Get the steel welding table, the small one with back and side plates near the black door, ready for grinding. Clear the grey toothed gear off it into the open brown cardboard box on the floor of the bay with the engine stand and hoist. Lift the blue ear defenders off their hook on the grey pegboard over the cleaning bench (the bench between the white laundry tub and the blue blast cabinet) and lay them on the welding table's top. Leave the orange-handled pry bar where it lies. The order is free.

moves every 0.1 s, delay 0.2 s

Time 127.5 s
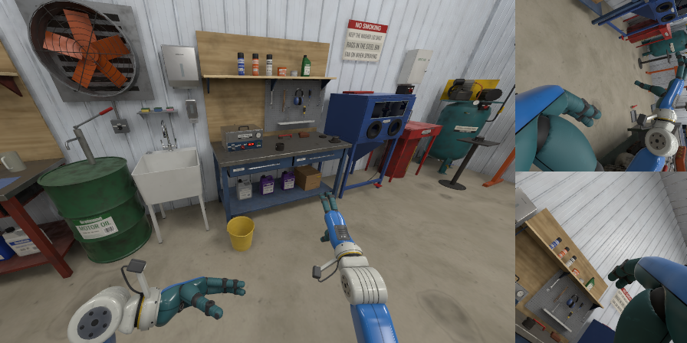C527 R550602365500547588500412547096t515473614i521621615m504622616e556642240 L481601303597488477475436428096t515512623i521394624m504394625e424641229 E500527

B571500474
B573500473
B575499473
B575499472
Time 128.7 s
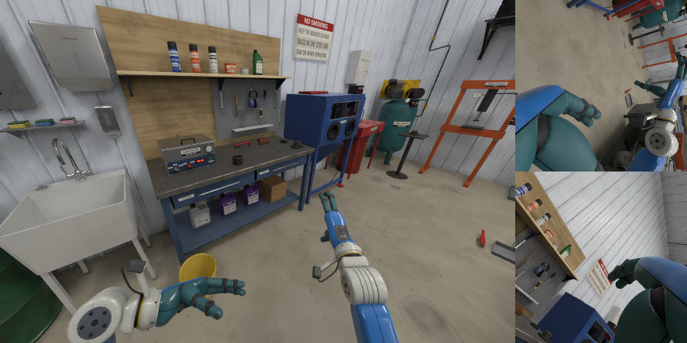C527 R550602365500547588500412547096t515473614i521621615m504622616e556642240 L481601303597488477475436428096t515512623i521394624m504394625e425641229 E500527

B575499472
B574500473
B572500473
B572500473
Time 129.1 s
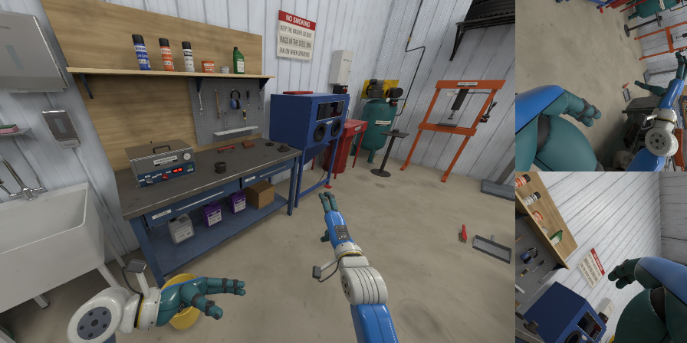C527 R550602365500547588500412547096t515473614i521621615m504622616e556642240 L481601303597488477475436428096t515512623i521394624m504394625e425641228 E500527

B571499474
B569499475
B565500476
B564500476
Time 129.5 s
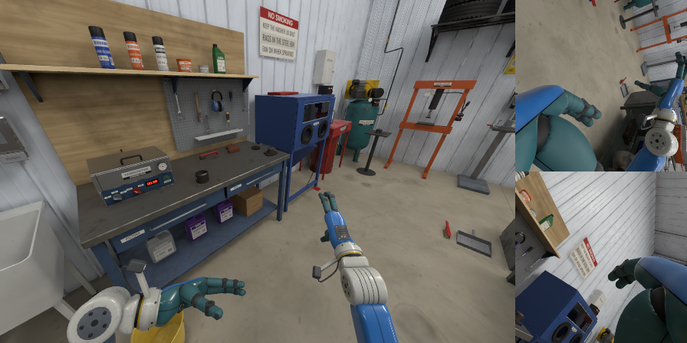C527 R550602365500547588500412547096t515473614i521621615m504622616e556642240 L481601303597488477475436428096t515512623i521394624m504394625e425641229 E500527

B562500477
B560500478
B557500479
B554500480
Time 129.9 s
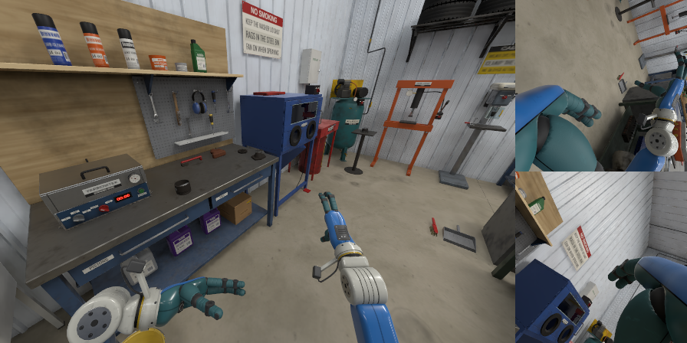C527 R550602365500547588500412547096t515473614i521621615m504622616e556642240 L481601303597488477475436428096t515512623i521394624m504394625e424641228 E500527

B551500481
B548500482
B545500483
B542500485
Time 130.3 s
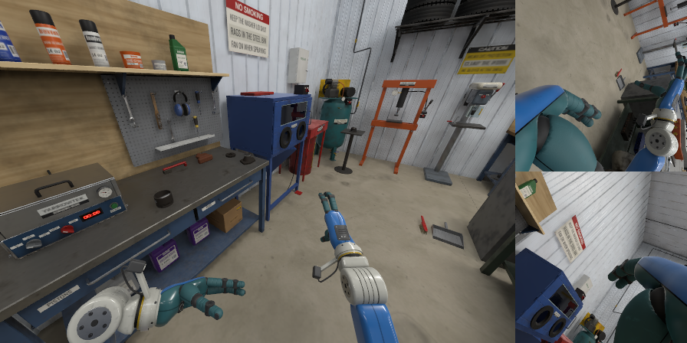C527 R550602365500547588500412547096t515473614i521621615m504622616e556642239 L481601303597488477475436428096t515512623i521394624m504394625e424641228 E500527

B538500486
B535500487
B532500488
B527500490
